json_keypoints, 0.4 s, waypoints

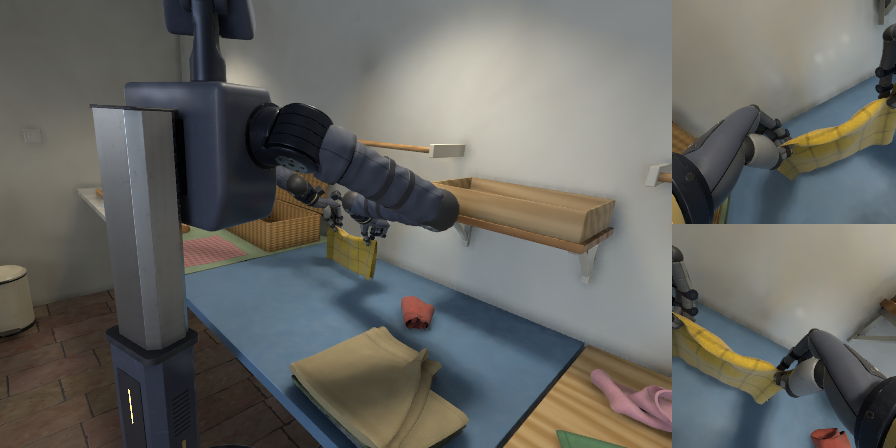R 579 -139 170, 27 14 -95, 94 -27 22, 0, tips 15 36 124, 17 50 125, 6 45 63, -10 43 56, -21 42 51. L 626 29 171, 15 -26 -95, -94 27 -22, 0, tips 16 -42 123, 22 -56 126, 4 -54 124, -13 -51 120, -27 -54 109. Base. Camera -486 -649 556, 82 50 -27, 53 -84 5
{"right": {"points": [546.5, -155.0, 284.4, 569.3, -136.1, 167.7, 588.0, -141.5, 172.2], "thumb": [15.4, 36.3, 123.7], "index": [16.8, 50.0, 124.8], "middle": [6.4, 45.2, 63.1], "ring": [-9.8, 42.6, 56.1], "little": [-21.5, 41.6, 50.8]}, "left": {"points": [608.1, 59.8, 285.5, 617.0, 31.4, 168.9, 635.7, 25.9, 173.4], "thumb": [15.8, -42.2, 123.2], "index": [22.2, -55.6, 125.7], "middle": [3.5, -54.5, 124.1], "ring": [-12.6, -51.0, 120.2], "little": [-26.9, -53.5, 109.2]}, "base": [0.0, 0.0, 0.000]}

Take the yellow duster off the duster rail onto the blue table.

{"right": {"points": [532.8, -151.5, 253.0, 560.4, -133.6, 137.2, 579.0, -139.0, 142.5], "thumb": [17.6, 56.0, 115.8], "index": [20.6, 31.5, 115.8], "middle": [6.5, 45.2, 63.0], "ring": [-9.9, 42.8, 55.9], "little": [-21.1, 41.7, 50.8]}, "left": {"points": [595.1, 64.2, 253.9, 609.3, 33.6, 138.3, 627.8, 28.2, 143.8], "thumb": [17.3, -60.0, 115.3], "index": [20.5, -43.0, 120.7], "middle": [4.1, -50.9, 122.4], "ring": [-12.6, -50.8, 120.1], "little": [-27.1, -54.3, 109.2]}}
